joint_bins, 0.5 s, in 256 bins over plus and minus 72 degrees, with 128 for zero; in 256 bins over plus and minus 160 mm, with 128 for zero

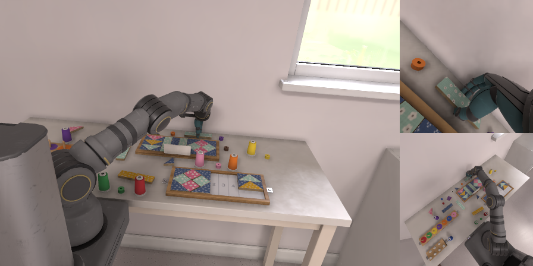R joints 43 64 28 47 -7 40 -31, 638 -273 15, 0 0 -100, 100 -2 0, 30, tips 12 17 105, 20 61 105, 5 60 106. Torso joints 451. Base. Camera -431 -306 567, 89 2 -46, 6 -100 7

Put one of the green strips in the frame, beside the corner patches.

128 128 128 128 128 128 128 45 128 129 128 128 128 128 128 128 128 128 128 128 128
